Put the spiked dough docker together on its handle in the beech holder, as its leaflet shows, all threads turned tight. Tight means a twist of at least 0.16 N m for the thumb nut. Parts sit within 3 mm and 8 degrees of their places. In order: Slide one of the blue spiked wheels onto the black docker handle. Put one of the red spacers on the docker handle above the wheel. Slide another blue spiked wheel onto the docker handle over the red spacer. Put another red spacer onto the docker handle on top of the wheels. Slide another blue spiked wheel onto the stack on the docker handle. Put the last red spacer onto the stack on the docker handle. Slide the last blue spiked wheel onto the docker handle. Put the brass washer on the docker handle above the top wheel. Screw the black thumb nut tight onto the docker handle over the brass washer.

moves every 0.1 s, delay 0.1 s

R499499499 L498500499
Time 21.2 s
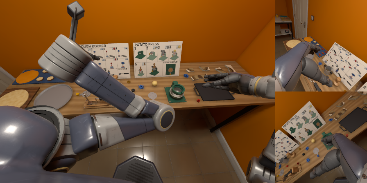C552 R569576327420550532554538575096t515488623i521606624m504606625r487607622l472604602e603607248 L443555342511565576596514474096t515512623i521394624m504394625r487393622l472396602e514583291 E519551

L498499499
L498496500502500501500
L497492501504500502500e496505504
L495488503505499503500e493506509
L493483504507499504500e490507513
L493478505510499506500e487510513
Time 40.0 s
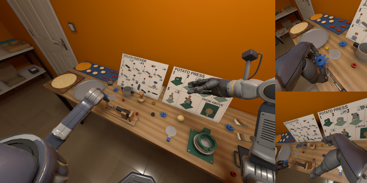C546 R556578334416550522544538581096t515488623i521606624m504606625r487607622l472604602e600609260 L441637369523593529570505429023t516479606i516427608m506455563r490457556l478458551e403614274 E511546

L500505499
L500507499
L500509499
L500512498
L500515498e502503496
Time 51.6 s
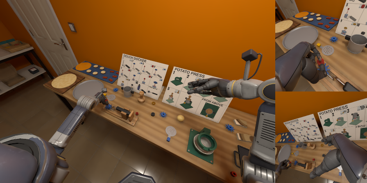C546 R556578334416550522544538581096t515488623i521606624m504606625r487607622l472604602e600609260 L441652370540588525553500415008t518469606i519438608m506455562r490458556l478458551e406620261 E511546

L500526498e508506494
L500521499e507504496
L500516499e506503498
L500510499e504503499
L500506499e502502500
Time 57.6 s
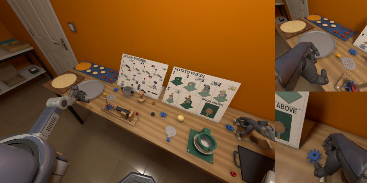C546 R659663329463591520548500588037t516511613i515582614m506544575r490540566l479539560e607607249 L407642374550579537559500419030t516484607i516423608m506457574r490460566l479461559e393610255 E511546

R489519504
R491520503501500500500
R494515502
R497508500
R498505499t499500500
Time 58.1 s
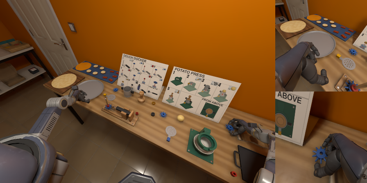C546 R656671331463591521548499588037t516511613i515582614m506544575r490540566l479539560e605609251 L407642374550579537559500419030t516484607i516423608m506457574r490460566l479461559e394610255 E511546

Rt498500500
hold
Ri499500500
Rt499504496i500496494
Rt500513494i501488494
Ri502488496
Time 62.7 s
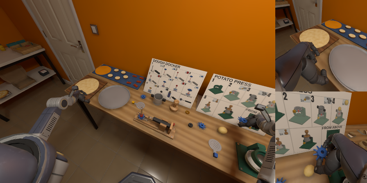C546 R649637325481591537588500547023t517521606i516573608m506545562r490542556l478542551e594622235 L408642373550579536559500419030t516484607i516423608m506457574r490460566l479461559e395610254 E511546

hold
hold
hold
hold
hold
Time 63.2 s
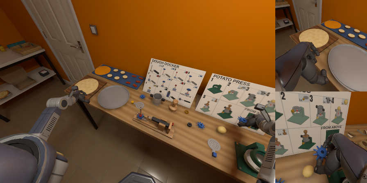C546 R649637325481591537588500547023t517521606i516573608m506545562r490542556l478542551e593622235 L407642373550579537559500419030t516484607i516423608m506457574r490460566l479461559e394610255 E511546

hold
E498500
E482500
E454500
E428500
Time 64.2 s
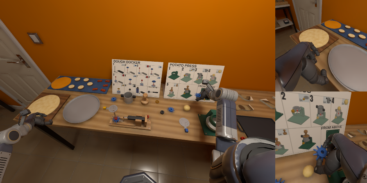C546 R600637376468591527563500577023t517521606i516573608m506545562r490542556l478542551e583622272 L359642327532579553586500449030t516484607i516423608m506457574r490460566l479461559e392610212 E489546

hold
hold
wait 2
R494499498500499500500
R486499496500498500500
R475499493500495500500
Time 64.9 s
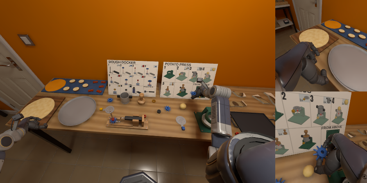C546 R596637377467591526561500579023t517521606i516573608m506545562r490542556l478542551e581623272 L357642325531579554587500450030t516484607i516423608m506457574r490460566l479461559e392610211 E488546

R465499491500493500500
R457499490500491500500
R453499489500489500500
R451499488500487500500e490506493
R450499488500486500500e492505494
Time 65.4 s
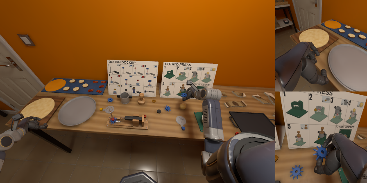C546 R571637372463591519545499589023t517521606i516573608m506545562r490542556l478542551e574627268 L357642325531579554587500450030t516484607i516423608m506457574r490460566l479461559e393610211 E488546

R451499488500486501500e492504496
R450499488500485501500
R450498488500484500500
R451499488499484500500
R451499488499484501500
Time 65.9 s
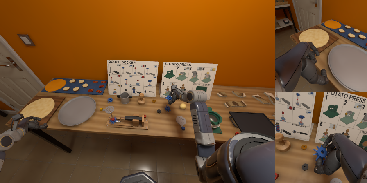C546 R543636365459591508518500598023t517521606i516573608m506545562r490542556l478542551e570629267 L357642325531579554587500450030t516484607i516423608m506457574r490460566l479461559e393610211 E488546

R451499488500484501500
R450499488500484500500e501498508
R450498488500484500500
R451498489500484501500
R451499489500484501500
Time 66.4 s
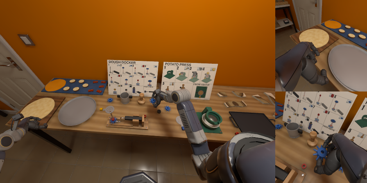C546 R517636358459591496490500599023t517522606i516573608m506545562r490542556l478542551e569628273 L357642325531579554587500450030t516484607i516423608m506457574r490460566l479461559e393610211 E488546

R451499488500485500500
R450498488500485500500e499492522
R450498488501486501500e497491524
R451499488500487501500e493491525
R451499488500488501500e489491526
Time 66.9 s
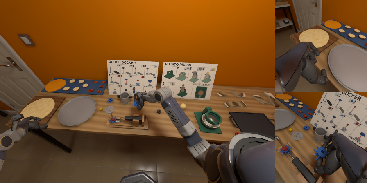C546 R486636351462591483460500592022t517522606i516573608m506545562r490542556l478542551e566624285 L357642325531579554587500450030t516484607i516423608m506457574r490460566l479461559e393610211 E488546

R453498489500490501500e486490525
R460498490500492500500e486491521
R468499492501494500500e487492517
R477499494501497501500
R485499495500499501500
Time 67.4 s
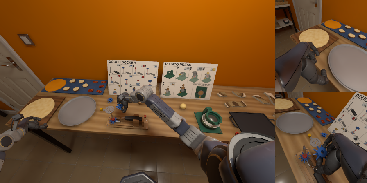C546 R466635346465591478447500585022t517522606i516573608m506545562r490542556l478542551e560619296 L357642325531579554587500450030t516484607i516423608m506457574r490460566l479461559e393610211 E488546

R493499497
R499499499
hold
hold
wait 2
R502499499
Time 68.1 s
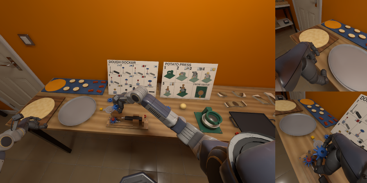C546 R463635345464591478447500585022t517522606i516573608m506545562r490542556l478542551e558619297 L357642325531579554587500450030t516484607i516423608m506457574r490460566l479461559e393610211 E488546

R503499499
hold
hold
hold
R496499496503499499500
R490499492506499498500
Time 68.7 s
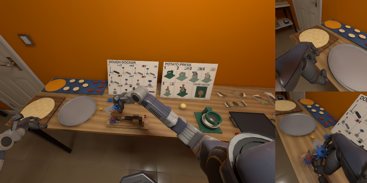C546 R464635345465591478447500585022t517522606i516573608m506545562r490542556l478542551e558619297 L357642325531579554587500450030t516484607i516423608m506457574r490460566l479461559e393610211 E488546

R487500489507500498500
R486500489507501498500
R487501491505500499500
R490502493502500499500
R495502495
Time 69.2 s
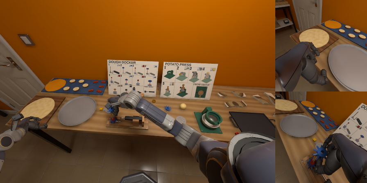C546 R456636341468594488447492584022t517522606i516573608m506545562r490542556l478542551e554620297 L357642325531579554587500450030t516484607i516423608m506457574r490460566l479461559e393610211 E488546

R498502497
R500503498
R501503499
R501504499
R502505499
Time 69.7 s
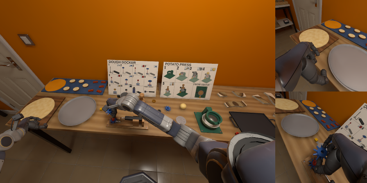C546 R455638340468594488447493584022t517522606i516573608m506545562r490542556l478542551e553620296 L357642325531579554587500450030t516484607i516423608m506457574r490460566l479461559e393610211 E488546

R502507499
R501509500
R501512500
R501515499
R501519499e503504494
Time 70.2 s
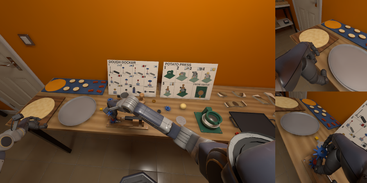C546 R455643340468594488447493584022t517522606i516573608m506545562r490542556l478542551e554622293 L357642325531579554587500450030t516484607i516423608m506457574r490460566l479461559e393610211 E488546

R502524499e503504493
R502524499
R501522499
R501518499
R501513499
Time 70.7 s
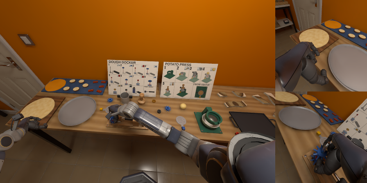C546 R455656340468594488447493584022t517522606i516573608m506545562r490542556l478542551e554625289 L357642325531579554587500450030t516484607i516423608m506457574r490460566l479461559e393610211 E488546

R501508500
R501504500
R501502499
hold
hold
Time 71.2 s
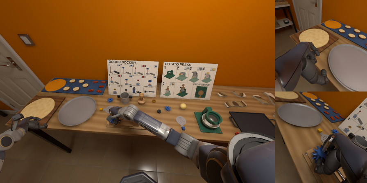C546 R455659340468594488447493584022t517522606i516573608m506545562r490542556l478542551e554625288 L357642325531579554587500450030t516484607i516423608m506457574r490460566l479461559e393610211 E488546

Rt500506499i501493498m500500501r500501500
Rt500502500i501498499m500499505r500499504l501498502
Rt498497501i499503500m500498508r500498508l501498507
Rt497495501i499505500m500500506r500499506l500499505
Rt497495501m500500506r500500503l500499503
Rt500496500i499504500m500500505r500500502l500500502
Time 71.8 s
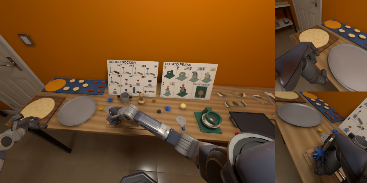C546 R455659340468594488447493584028t514517607i516577608m506544571r490541563l478540557e554625288 L357642325531579554587500450030t516484607i516423608m506457574r490460566l479461559e393610211 E488546

Rt502499500i500501500
Rr500500502
R503496500i500499500r500500502l501500501
R505489501
R510481506
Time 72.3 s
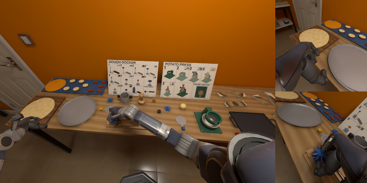C546 R456656341468594488447493584030t516516607i516578608m506543574r490541566l479539559e555625288 L357642325531579554587500450030t516484607i516423608m506457574r490460566l479461559e393610211 E488546

R519475511500502500500
R527469512500505501500e512497502
R533463509500508501500e513498500
R534459505499511501500e511498499
R533457501499512501500
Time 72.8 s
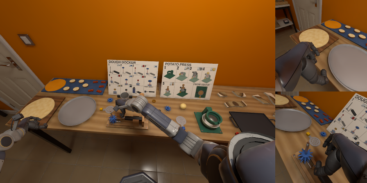C546 R471637346465593493460492591030t516516607i516578608m506543574r490541566l479539559e561624288 L357642325531579554587500450030t516484607i516423608m506457574r490460566l479461559e393610211 E488546

R532455499499513500500
R532455497499514500500
R531455495499514501500
R531455494499514501500e505489517
R534456493499515501500e506486519
